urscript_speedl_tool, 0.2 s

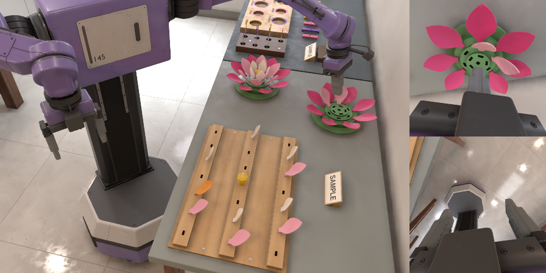R -275 606 589, 0 100 0, -86 0 -51, 94. L 433 742 965, 18 97 -17, 68 0 73, 0. Base. Camera 840, 1 70 71, 100 -1 0

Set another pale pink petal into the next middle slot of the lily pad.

speedl(in_tool([0.000, 0.000, 0.000, 0.00, 0.00, 0.00]), a=5) # right
rq_move(0) # right
speedl(in_tool([-0.030, -0.143, -0.060, -0.21, 0.06, -0.90]), a=5) # left
rq_move(200) # left
set_base([0.000, 0.000, 0.00])
